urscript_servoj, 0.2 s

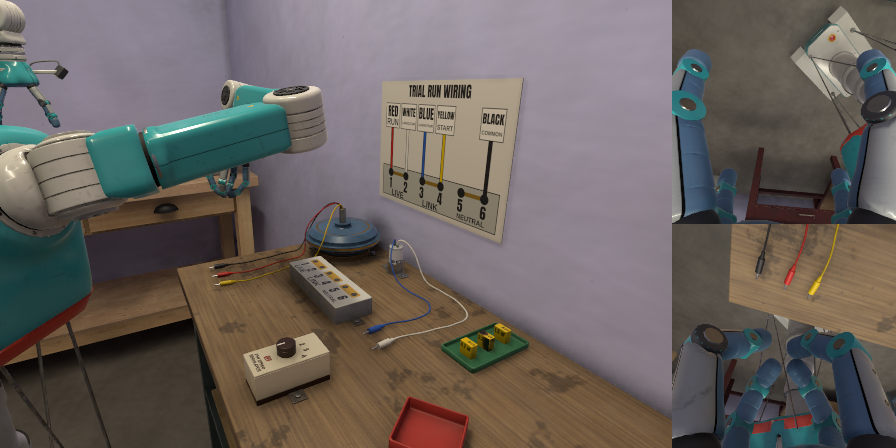R joints 83 75 -68 100 -65 90 37, 439 -296 209, -12 22 -97, -99 -14 9, 21, tips 0 -22 121, 12 0 119, 0 12 119, -12 0 119. L joints 108 50 -59 95 -64 111 -14, 397 137 371, 0 0 -100, 0 -100 0, 126, tips 0 73 123, 73 0 123, 0 -73 123, -73 0 123. Torso joints 420. Base. Camera -414 -681 443, 93 14 -33, 14 -99 -1
servoj([1.4524, 1.3160, -1.1792, 1.7529, -1.1381, 1.5748, 0.6443]) # right
rq_move(213) # right
set_thumb([0.000, -0.022, 0.121]) # right
set_index([0.012, 0.000, 0.119]) # right
set_middle([0.000, 0.012, 0.119]) # right
set_ring([-0.012, 0.000, 0.119]) # right
servoj([1.8802, 0.8762, -1.0211, 1.6639, -1.1115, 1.9309, -0.2362]) # left
rq_move(0) # left
set_thumb([0.000, 0.073, 0.123]) # left
set_index([0.073, 0.000, 0.123]) # left
set_middle([0.000, -0.073, 0.123]) # left
set_ring([-0.073, 0.000, 0.123]) # left
set_torso([0.420])
set_base([0.000, 0.000, 0.0000])

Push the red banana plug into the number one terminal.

servoj([1.3808, 1.3448, -1.1811, 1.7530, -1.1372, 1.5369, 0.3400]) # right
rq_move(209) # right
set_thumb([0.000, -0.025, 0.124]) # right
set_index([0.022, 0.000, 0.123]) # right
set_middle([0.000, 0.022, 0.123]) # right
set_ring([-0.022, 0.000, 0.123]) # right
servoj([1.8781, 0.8763, -1.0219, 1.6660, -1.1128, 1.9293, -0.2359]) # left
set_torso([0.421])
set_base([0.000, 0.000, -0.0001])
